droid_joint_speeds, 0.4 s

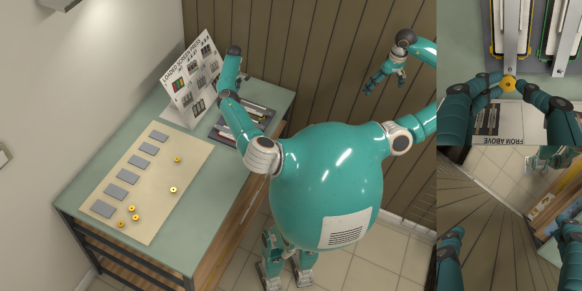R joints -20 109 65 122 -55 106 137, 267 -350 1153, 0 0 -100, 0 100 0, 126, tips 0 -75 146, 12 74 147, -12 74 147. L joints 87 27 -52 38 -111 92 162, 640 167 893, 0 -1 -100, -74 68 0, 17, tips 0 17 146, 12 -17 147, -12 -16 146. Torso joints 471. Base. Camera -711 571 2262, 60 -15 -79, -23 -97 0

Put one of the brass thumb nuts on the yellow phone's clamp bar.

[0.00, 0.00, 0.00, 0.00, 0.00, 0.00, 0.00, 0.00, 0.000, 0.000, 0.000, 0.000, 0.000, 0.000, 0.000, 0.000, 0.000, -0.09, -0.01, -0.01, 0.07, -0.03, -0.07, 0.20, 0.99, 0.000, 0.000, 0.000, 0.000, 0.000, 0.000, 0.000, 0.000, 0.000, 0.000, 0.000, 0.000, 0.000]
